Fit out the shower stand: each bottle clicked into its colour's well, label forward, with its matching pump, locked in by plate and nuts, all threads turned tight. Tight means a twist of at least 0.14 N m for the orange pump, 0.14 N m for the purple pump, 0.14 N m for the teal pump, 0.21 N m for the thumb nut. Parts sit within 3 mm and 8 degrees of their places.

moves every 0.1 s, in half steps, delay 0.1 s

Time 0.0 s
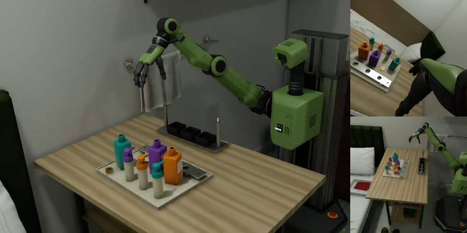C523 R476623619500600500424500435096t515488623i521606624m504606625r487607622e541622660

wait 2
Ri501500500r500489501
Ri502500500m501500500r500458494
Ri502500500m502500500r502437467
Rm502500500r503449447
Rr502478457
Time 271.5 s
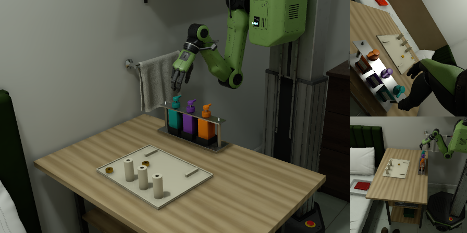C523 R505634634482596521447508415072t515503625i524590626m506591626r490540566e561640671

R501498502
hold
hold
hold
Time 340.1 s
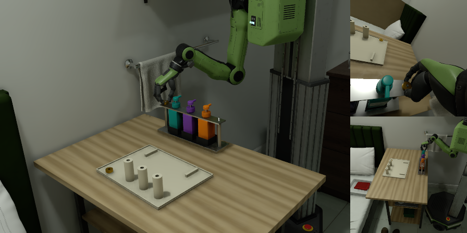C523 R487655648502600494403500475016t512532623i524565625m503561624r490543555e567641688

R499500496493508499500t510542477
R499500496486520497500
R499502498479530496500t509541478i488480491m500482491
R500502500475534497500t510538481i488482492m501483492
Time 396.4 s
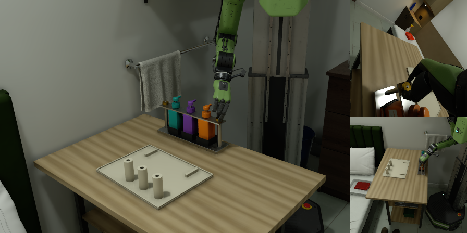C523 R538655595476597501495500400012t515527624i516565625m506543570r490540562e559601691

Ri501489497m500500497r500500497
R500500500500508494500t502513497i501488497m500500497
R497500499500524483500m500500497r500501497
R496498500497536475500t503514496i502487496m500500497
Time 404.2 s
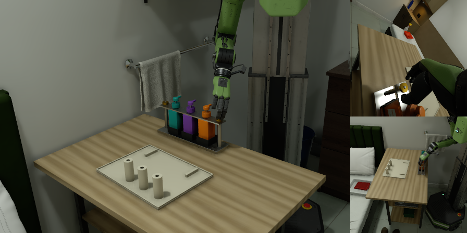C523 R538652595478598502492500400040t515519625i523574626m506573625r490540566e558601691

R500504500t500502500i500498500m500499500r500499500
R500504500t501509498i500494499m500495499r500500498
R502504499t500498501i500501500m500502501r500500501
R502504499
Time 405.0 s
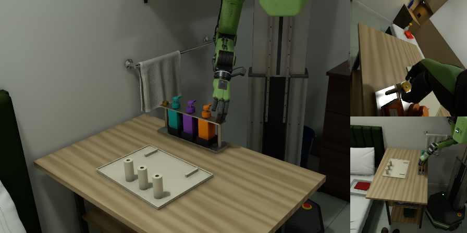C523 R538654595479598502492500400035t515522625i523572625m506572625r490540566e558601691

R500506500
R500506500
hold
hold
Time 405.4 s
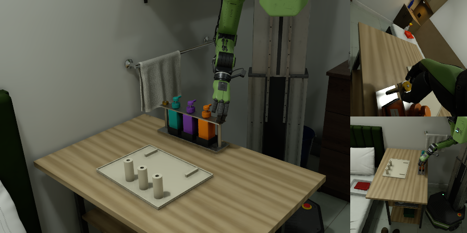C523 R538656595479598502492500400035t515522625i523572625m506572625r490540566e558601691

hold
Rt500509500i500493500m500492500
Rt500512500i500489500m500488500
Ri500489500m500489500
Rt500507499i500496500m500498500
Rt501509497m500496498
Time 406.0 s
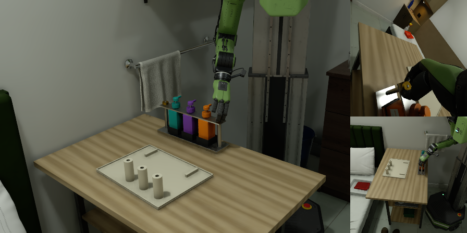C523 R538655595479598502492500400021t515528625i524565626m506564626r490540566e558601691

Rt502523492i499491497m500490495r500500497
Rt504534485i498485494m499484492
Rt504537483i497482493m499483491r500500497
Rm499482492r500500497
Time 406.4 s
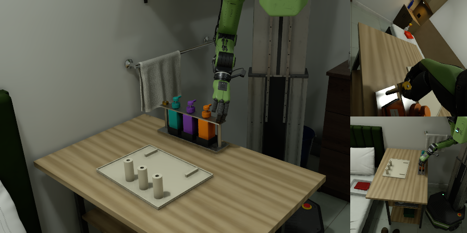C523 R538655595479598501492500400019t514530624i524564625m506563625r490540563e559601691

Rt506536484i497482494
Rr500500497
Rr500501497
hold
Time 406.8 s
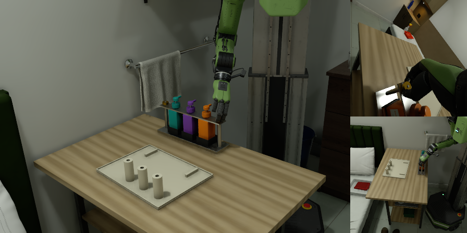C523 R538655595479598501492500400018t513530624i523564625m506563625r490540560e559601691

R498502501500508496500t507535484i498483494m500483492r500501497
R498502501499520487500
R496502500499528481500
R496502500498532479500t508534485i497484494r500501499
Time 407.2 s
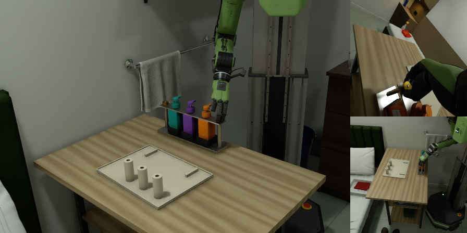C523 R538655595484599502483499401018t512530624i524563625m507563625r490542557e558601691

R498502501496532480500
R496502501496532478500t511533486i497485495m498483492r500501499
R496502501494534479500i497486495
R494502502492532480500
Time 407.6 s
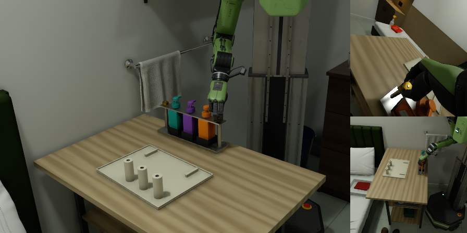C523 R538655595499600500462500407018t514531624i524562625m506565625r490543556e556601691

R495502504489532478500
R493504505487534477500
R495502504490526480500t507534485i498486495m499481492
R495502504496514491500t508535484m499480492
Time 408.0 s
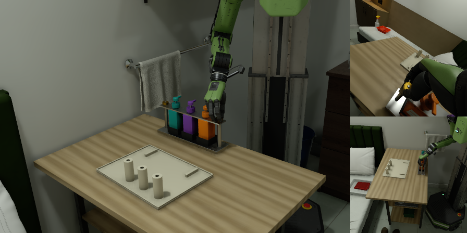C523 R538655595513599490443500418018t514531624i523561625m506565625r490543555e553599693

Ri498486494
R497504503t510536483
R498504501499502498500t509535484m501481492
Rm501482493
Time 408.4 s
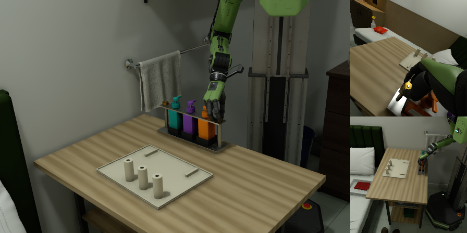C523 R538655595515598489441500420016t514531624i525561625m504563624r490543555e552599694

hold
R500502500t504519494i498492497m500491497
Rt499500500i499500500m499500500
Rt500499500i500501500m500501500
Rt500498500i500503500m500503500
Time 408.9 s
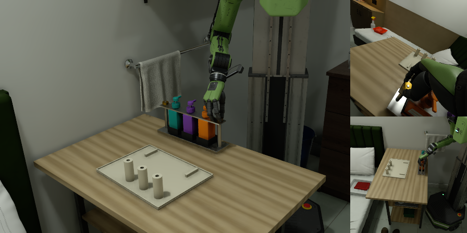C523 R538655595515598489440500420018t514530625i525562625m504564624r490543555e552599694

Rt501497500i500503500m500504501
Rt501492500i500508500m500509501r500499503
Ri499509500m501511501r500499505
Ri499506500m502513501r500499505
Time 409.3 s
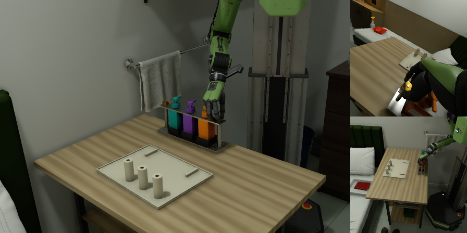C523 R538655595515598489440500420026t515525625i525567625m504566624r490542556e552599694

Rt500499500m502511502r500499506
Rm502504501r500499505
Rm500495501r500499504
Rm500493500
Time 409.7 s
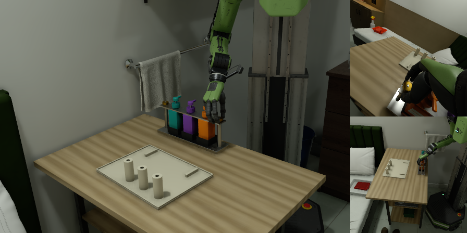C523 R538656595515598489440500420040t515521625i524573625m507579625r490541564e552599694

R500500500505492507500r500500501
R499500498511476517500r500500501
R501500497514466525500
R503498497515462526500m500499500
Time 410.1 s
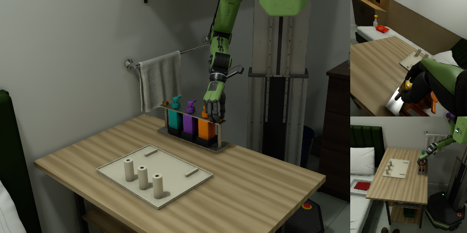C523 R538656595511599493446500416037t515521625i524573625m507573626r490540566e553599693

R506498498512462525500
R506500500510460524500
R506500500506460526500
R506502500504460526500
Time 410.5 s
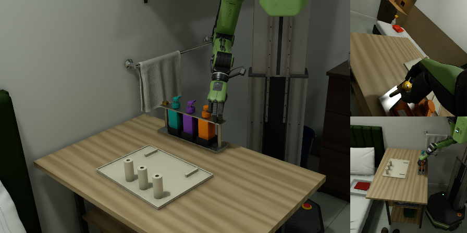C523 R538656595493600503471500404037t515521625i524573625m507572625r490540566e556601690

R504502500504470520500
hold
R502500499501496502500
hold
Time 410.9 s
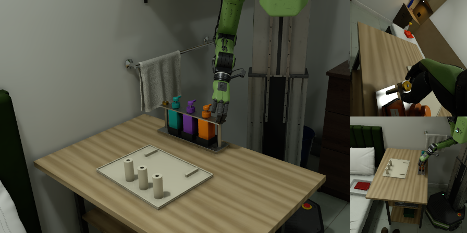C523 R538656595479598502491500400037t515521625i524573625m507572625r490540566e558601691

R500500500
hold
hold
R502500499t500509500i500493501m500491500
R503500501t500513500i500489501m500488500
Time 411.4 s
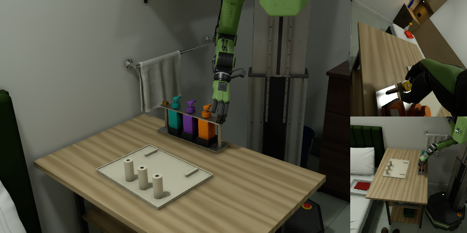C523 R538656595479598502491500400036t515521625i524573625m507572626r490540566e558601691

Ri499488500m500489500
Rt501512497i499495498m499496498r500500499
Rt503521491i498490495m499490494r500500497
Rt504532486i497485494m499486492
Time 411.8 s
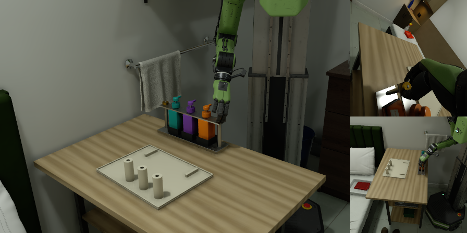C523 R538655595479598502492500400022t514529625i525566626m506564626r490540566e559601691

Rt505532486i497483494m500485493r500500497
Rt505533486i496480494m500483493r500500497
Ri496480493m499483492
R500500500499502498500m499483492r500500497
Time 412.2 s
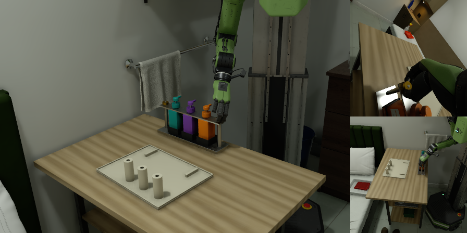C523 R538656595479598502492500400020t513531624i525566626m507564625r490540561e559601691

R497498499499514492500t506533485
R496498500498526484500t507533485r500501497
R493498499498532479500
R494498500496532480500
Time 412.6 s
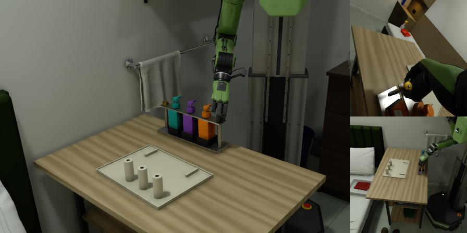C523 R539656595487599502481500402019t510531623i525566625m506565625r490541558e558601691

R492498501494532481500t511533485r500501498
R492498501494534479500
R490498502491534478500t515533485m499481491r500501499
R490500502489534478500i498486495m499480491r500501499
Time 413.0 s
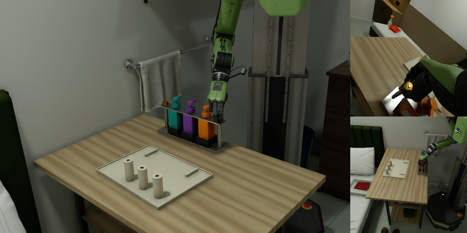C523 R539656595502600499459500409017t507531623i524562624m507565625r490542556e556601691

R493500503489534478500
R493500503489532478500t517534485
R494502502492520486500
hold
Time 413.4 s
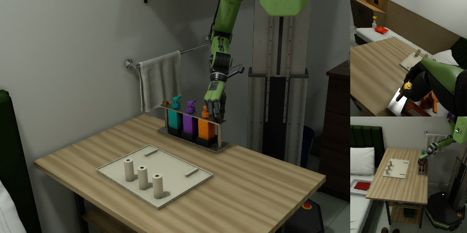C523 R539655595515598489440500420017t514531624i525560624m507566625r490543555e553599693

hold
R496502501t507526490i497492497m498484494
Rt502509497i499497499m499494498
Rt500499500i500501500m500501500
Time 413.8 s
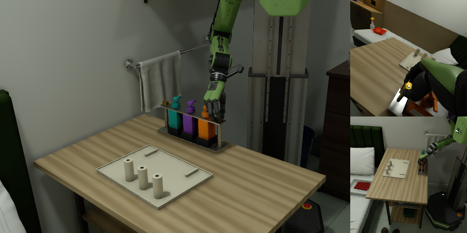C523 R539655595516598488439500420017t514531624i524561624m507566625r490543555e553599694

Rt500498500i501502500m500502500
Rt501497500i500503500m500503500
Rt501497500i500504500m500504500
Rt501492500i500509500m500508500r500498505
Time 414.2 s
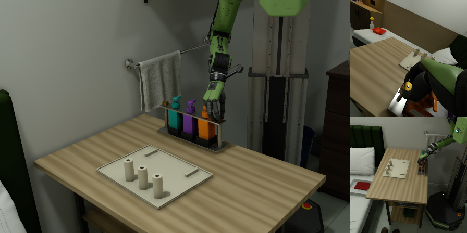C523 R538655595516598488439500421024t514527624i525564625m507568624r490543555e552599694

Rt501494500i499510500m499509501r500499505
Ri499506500m499509501r500499505
Ri499501500m499505501r500499506
Ri500499501m500497501
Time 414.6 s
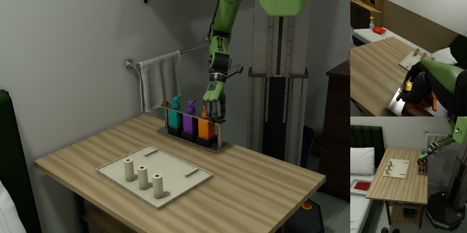C523 R538656595516598488439500421039t515521624i524573625m506577625r490541561e552598694

Rm500495500r500499504
Rm500495500
hold
hold
R502500499508482514500
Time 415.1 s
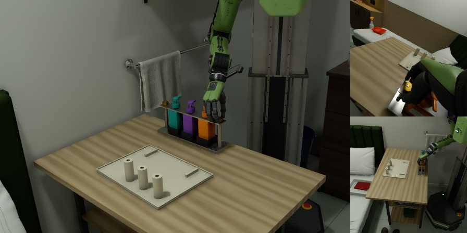C523 R538656595516598488439500421037t515521624i524572626m506573625r490540566e552599694

R502500499517462527500
R503500497520450535500
R505500496516450535500
R508500499511450532500
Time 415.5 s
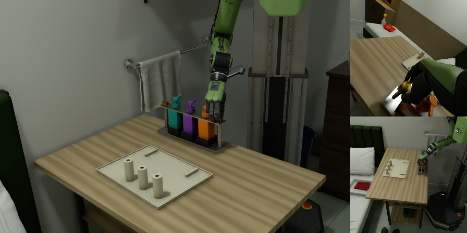C523 R538656595502600499458500409037t515521624i524572626m506573625r490540566e554600691

R507502501508452531500
R505502502504470520500i499500500
R503502501501488508500
R502500499
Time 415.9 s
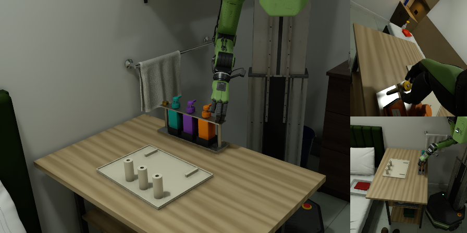C523 R538656595482598502487500401036t515521624i524572626m506572625r490540566e558601691

hold
Ri501500500
hold
Rt500503501i500495500m500496500
Rt500511501i500487500m500488500
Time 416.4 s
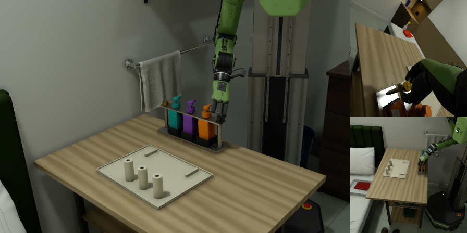C523 R538656595481598502488500401036t515521624i524572626m506572625r490540566e558601691

Ri500487500m500488500
Rt500512500i500500499m500494500
R501504502t500508499m500500499
Rt501512496i498489497m500493497
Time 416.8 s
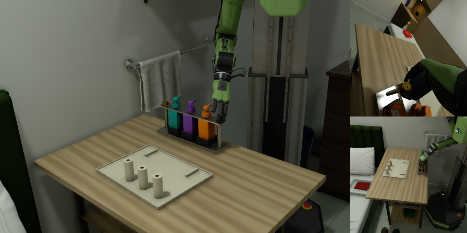C523 R538655595481598502488500401022t515528626i525566626m506564626r490540566e558601691

Rt503527489i497479495m499483493r500500498
Rt506541479i496472491m499475488r500500497
Rt507547473i495472488m499475486
Rt508547475i494476490m501479488r500500497
